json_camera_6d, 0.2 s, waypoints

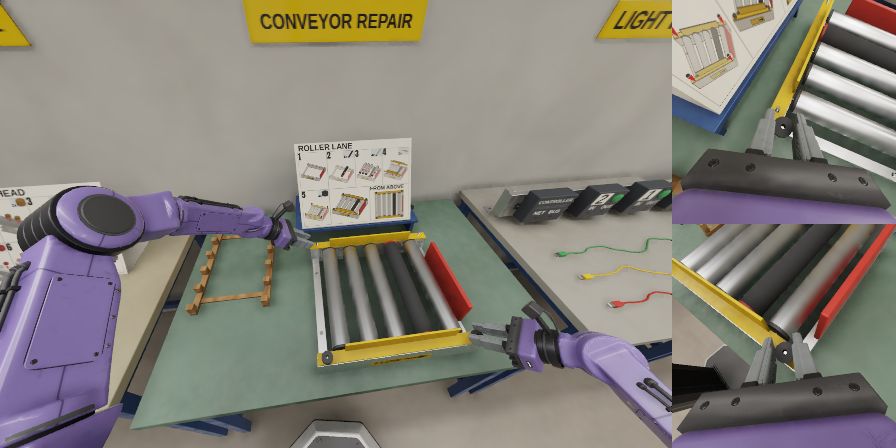R 354 275 561, -58 19 79, 61 -54 58, 26. L -98 58 758, 68 31 67, 38 63 -68, 27. Base. Camera 685, 0 -73 -69
{"right": {"position": [0.354, 0.275, 0.561], "rotation": [-0.537, -0.818, -0.205, 0.609, -0.544, 0.577], "gripper": 0.026}, "left": {"position": [-0.098, 0.058, 0.758], "rotation": [0.631, -0.709, -0.313, 0.378, 0.634, -0.675], "gripper": 0.027}, "base": [0.000, 0.000, 0.000]}

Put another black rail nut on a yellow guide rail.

{"right": {"position": [0.355, 0.276, 0.562], "rotation": [-0.537, -0.819, -0.201, 0.610, -0.542, 0.578], "gripper": 0.013}, "left": {"position": [-0.090, 0.052, 0.772], "rotation": [0.627, -0.709, -0.322, 0.377, 0.638, -0.671], "gripper": 0.013}, "base": [0.000, 0.000, -0.001]}
